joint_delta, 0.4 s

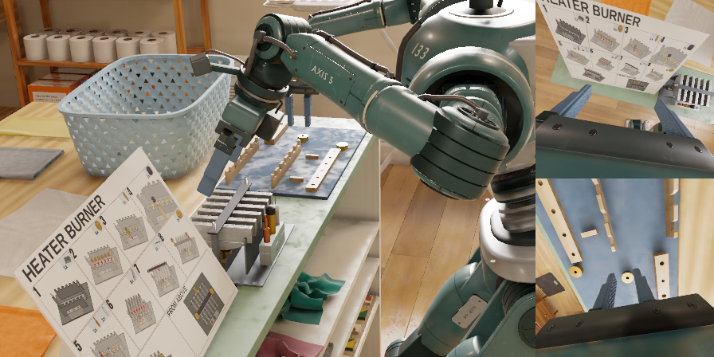R joints 79 80 -91 86 90 -79 -78, 415 -519 70, -1 1 -100, 99 -12 -1, 30. L joints 0 101 26 129 97 -81 39, 386 336 313, 47 -3 -88, -7 -100 -1, 110. Torso joints 379. Base. Camera 88 1441 792, 19 -90 -40, -98 -18 -5

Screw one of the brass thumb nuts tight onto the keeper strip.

R523491419446519557460500 L501501501499502499500500 T499
